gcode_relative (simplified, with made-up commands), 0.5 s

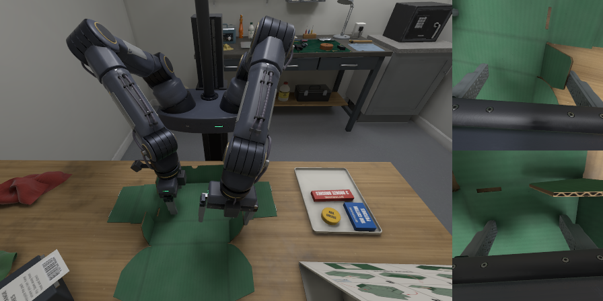R 522 -59 875, 0 0 -100, -100 -7 0, 89. L 625 105 931, 2 -21 -98, -7 97 -21, 110. Base. Camera 916 135 1422, -76 -5 -65, -4 100 -2

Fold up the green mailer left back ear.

T1 G91 G1 X0.3 Y0.1 Z-0.2
T2 G91 G1 X1.7 Y-31.5 Z-2.3 A-8.1 B-0.4 C-0.1 S47.9
